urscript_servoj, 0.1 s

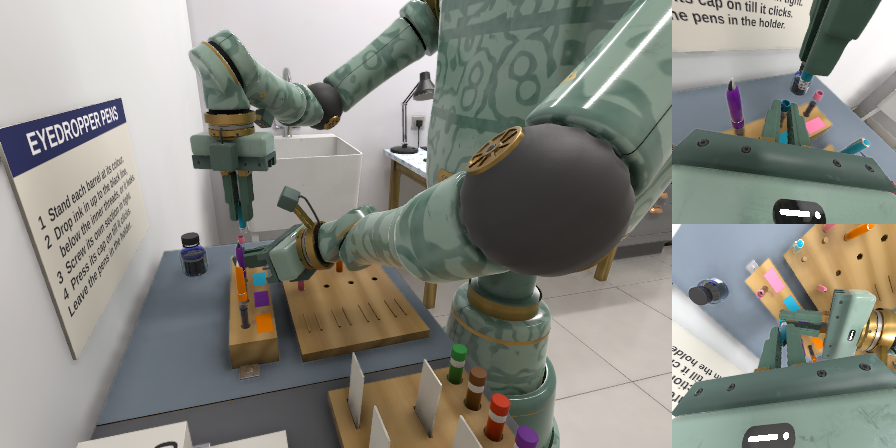R joints 53 11 -54 87 101 -140 -137, 462 -63 160, -1 0 -100, -91 40 1, 9. L joints 56 19 -109 92 -20 -57 -58, 464 -52 84, 76 -56 -33, -59 -81 1, 11. Torso joints 450. Base. Camera 451 496 367, -23 -89 -39, -97 25 0
servoj([0.9219, 0.1990, -0.9352, 1.5214, 1.7706, -2.4494, -2.3851]) # right
rq_move(234) # right
servoj([0.9793, 0.3299, -1.8976, 1.6094, -0.3489, -0.9871, -1.0166]) # left
rq_move(230) # left
set_torso([0.450])
set_base([0.000, 0.000, 0.0000])

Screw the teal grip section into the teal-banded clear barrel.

servoj([0.8960, 0.1556, -0.9104, 1.4632, 1.6746, -2.4136, -2.5601]) # right
rq_move(255) # right
servoj([0.9802, 0.3299, -1.8983, 1.6097, -0.3456, -0.9870, -1.0187]) # left
rq_move(255) # left
set_base([0.000, 0.000, 0.0001])
